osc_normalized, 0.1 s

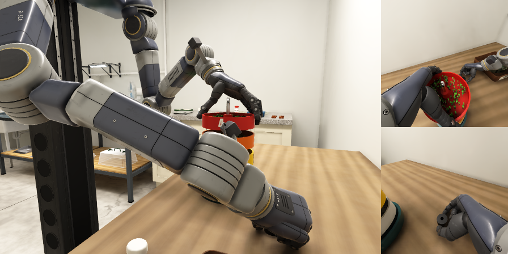R 594 -139 15, -18 56 -81, 95 31 0, 19, tips 15 23 124, 15 70 126, 6 44 74, -10 40 66, -22 39 59. L 471 1 195, 1 -47 -88, -100 0 -2, 96, tips 17 26 115, 22 -119 116, 4 -118 119, -12 -114 118, -29 -109 99. Base. Camera 605 -563 268, -38 91 -16, 92 38 -1

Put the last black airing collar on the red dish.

[0.000, 0.000, 0.000, 0.000, 0.000, 0.000, 0.72, 0.000, 0.000, 0.000, 0.000, -0.007, 0.000, 0.000, 0.000, 0.000, 0.000, 0.000, 0.000, 0.000, 0.000, 0.000, 0.000, 0.000, 0.000, 0.000, 0.000, 0.000, -1.00, -0.004, 0.011, -0.011, 0.000, -0.012, -0.011, 0.000, -0.011, -0.010, 0.000, -0.012, -0.007, 0.000, -0.010, -0.010, 0.000, 0.000, 0.000]
